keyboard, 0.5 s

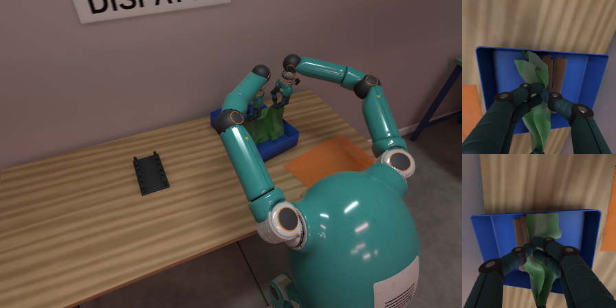R 226 791 1074, -10 98 16, 55 19 -81, 0, tips 0 -16 144, 12 -3 146, -12 -3 145. L 92 788 983, -10 98 15, -56 -19 81, 0, tips 0 10 145, 12 -2 146, -12 -2 146. Base. Camera 977, 1 72 69, 100 -1 0

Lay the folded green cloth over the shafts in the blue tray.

R> a6 f4 w9 L> a6 f4 w8
